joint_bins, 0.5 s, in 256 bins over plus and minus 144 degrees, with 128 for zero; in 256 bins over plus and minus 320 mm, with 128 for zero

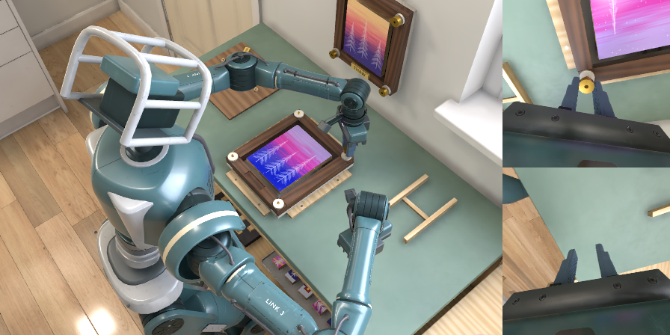R joints 85 77 -79 122 -88 95 -46, 365 -328 122, 0 1 -100, 100 2 0, 33. L joints 84 -1 -83 54 82 -93 37, 544 -32 78, -2 -1 -100, 29 96 -2, 24. Torso joints 350. Base. Camera -62 -739 1261, 24 54 -81, 87 -49 -7

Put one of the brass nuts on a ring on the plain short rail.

128 128 128 128 128 128 128 77 127 128 128 128 127 129 128 36 128 128 128 128
